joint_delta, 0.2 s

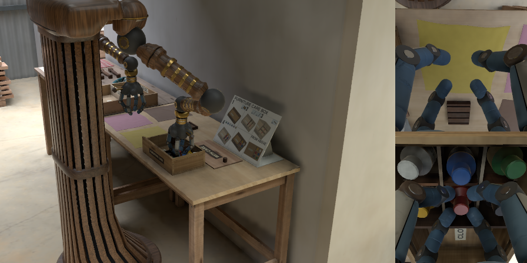R joints 60 63 -135 124 42 -68 -53, 382 -149 924, -1 10 -99, -70 71 8, 32, tips 0 -26 179, 26 0 178, 1 26 179, -26 0 178. L joints 76 78 -136 144 44 -75 34, 318 277 1039, 0 0 -100, -71 70 0, 50, tips 0 35 179, 35 0 178, 0 -35 179, -35 0 178. Torso joints 599. Base. Camera -843 -2199 2045, 50 77 -39, 84 -54 1

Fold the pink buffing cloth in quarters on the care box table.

R500502502505502497502501t500500500i500500500m500500500r501500500 Lt500500500i499500500m500501500r501500500 B500500500
